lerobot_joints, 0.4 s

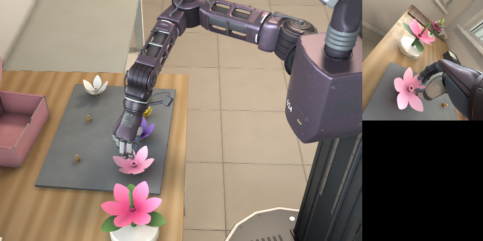R joints 95 46 -110 102 88 -37 4, 521 -94 85, 0 0 -100, 61 79 0, 19, tips 13 23 104, 20 55 106, 5 55 105, -8 34 55, -18 33 50. Torso joints 594. Base. Camera 592 783 1003, -17 -71 -68, -97 22 0
{"j1.pos": 95.5, "j2.pos": 46.1, "j3.pos": -110.0, "j4.pos": 101.6, "j5.pos": 88.1, "j6.pos": -36.5, "j7.pos": 4.0, "grip.pos": 24, "thumb_x.pos": 12.8, "thumb_y.pos": 23.2, "thumb_z.pos": 104.4, "index_x.pos": 20.0, "index_y.pos": 55.1, "index_z.pos": 105.8, "middle_x.pos": 5.0, "middle_y.pos": 55.3, "middle_z.pos": 105.4, "ring_x.pos": -8.1, "ring_y.pos": 33.6, "ring_z.pos": 55.3, "little_x.pos": -17.5, "little_y.pos": 32.9, "little_z.pos": 49.6, "t1.pos": 593.6, "forward.pos": 0.0, "left.pos": 0.0, "turn_left.pos": 0.0}

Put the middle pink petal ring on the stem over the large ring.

{"j1.pos": 92.7, "j2.pos": 44.4, "j3.pos": -113.4, "j4.pos": 99.6, "j5.pos": 85.2, "j6.pos": -31.5, "j7.pos": 4.9, "grip.pos": 25, "thumb_x.pos": 12.7, "thumb_y.pos": 23.3, "thumb_z.pos": 104.4, "index_x.pos": 20.1, "index_y.pos": 55.0, "index_z.pos": 105.8, "middle_x.pos": 4.9, "middle_y.pos": 55.3, "middle_z.pos": 105.3, "ring_x.pos": -8.2, "ring_y.pos": 34.3, "ring_z.pos": 54.5, "little_x.pos": -17.3, "little_y.pos": 32.9, "little_z.pos": 49.7, "t1.pos": 593.4, "forward.pos": -0.1, "left.pos": 0.0, "turn_left.pos": 0.0}
